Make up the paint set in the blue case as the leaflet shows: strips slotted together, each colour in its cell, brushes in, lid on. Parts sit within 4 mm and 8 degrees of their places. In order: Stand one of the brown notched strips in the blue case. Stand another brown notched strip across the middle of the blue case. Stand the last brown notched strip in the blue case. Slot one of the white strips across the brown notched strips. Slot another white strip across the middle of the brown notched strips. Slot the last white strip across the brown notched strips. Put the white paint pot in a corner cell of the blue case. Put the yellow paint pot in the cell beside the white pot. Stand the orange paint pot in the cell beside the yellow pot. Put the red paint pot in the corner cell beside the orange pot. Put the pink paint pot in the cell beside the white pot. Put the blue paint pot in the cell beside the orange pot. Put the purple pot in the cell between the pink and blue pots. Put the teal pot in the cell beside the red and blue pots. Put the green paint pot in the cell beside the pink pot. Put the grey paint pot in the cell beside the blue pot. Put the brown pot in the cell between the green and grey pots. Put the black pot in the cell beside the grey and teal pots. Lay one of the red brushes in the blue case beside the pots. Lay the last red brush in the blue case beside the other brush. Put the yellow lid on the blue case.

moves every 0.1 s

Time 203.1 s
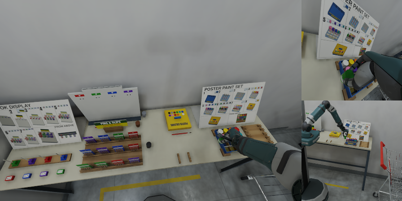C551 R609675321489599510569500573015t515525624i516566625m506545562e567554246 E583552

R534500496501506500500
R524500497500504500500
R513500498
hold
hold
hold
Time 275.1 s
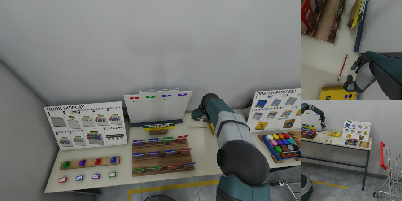C551 R582674350559580490431556545010t518529606i518565608m506544575e553577268 E583552

Rt500501498i502491497m500500497
Rt500501500i500499500m500499500
Rt501503501m500500501
Rt501503499i500498499m501500500 B504500500
Rt500501500i499501500m500501500 B515500500
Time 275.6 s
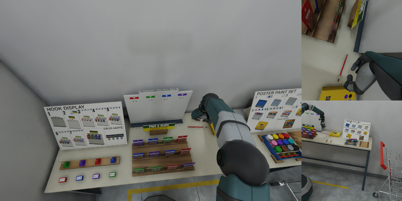C551 R582674350559580490431556545007t518531606i518562607m506544574e554577268 E583552

Ri500501501 B530500500
Rm500500501 B545500500
B555500500
B559500501
B558500501
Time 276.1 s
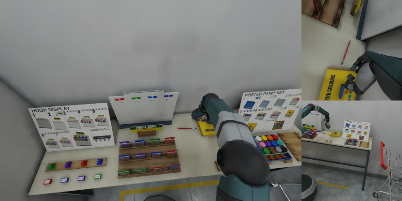C551 R582674350559580490431556545007t518531606i518562608m506544574e553577268 E583552

B551500500
B540500500
B525500500
hold
hold
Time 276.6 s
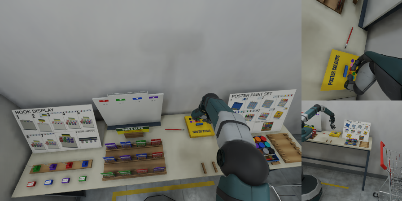C551 R582674350558581490430556545007t518531606i518562608m506544574e552577268 E583552

hold
hold
hold
R497498500501503500500
R492496499503506501500
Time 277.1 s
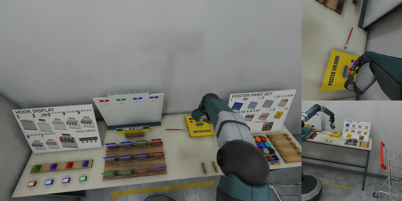C551 R582674350558581490431556546007t518531606i518562608m506544574e553576268 E583552

R487498499505510502500
R485502499506513502500
R482506499507515503500
R481508499507516504500
R481508499508517505500
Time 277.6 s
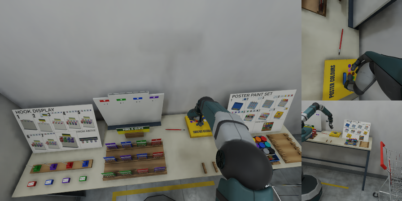C551 R574675350552584486442547566007t518531606i518562608m506544574e550571266 E583552

R481509499508517505500
R480509499508516505500
R480509499508515506500
R481509498508515506500
R482510498507515507500
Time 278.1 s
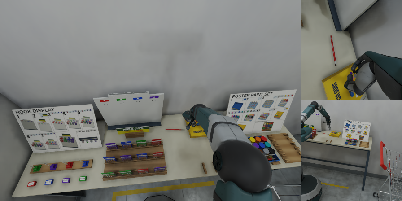C551 R564680349539591485461531586007t518531606i518562608m506544575e546568265 E583552

R481509498507515507500
R481509498508515508500
R481509498508515508500
R481510498508515509500
R481510498508514509500
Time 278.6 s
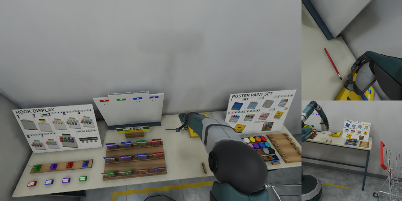C551 R554685349521597490483514597007t518531606i518562608m506544575e543567265 E583552

R482510498507514509500
R483509498507513509500
R485508498506511509500
R488506498505508507500
R492504498504506505500
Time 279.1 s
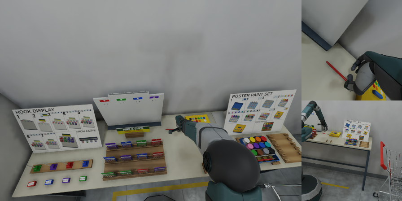C551 R545690348505600498502502600007t518531606i518562608m506544575e541567266 E583552

R496503499
R498501500
hold
hold
R500508500
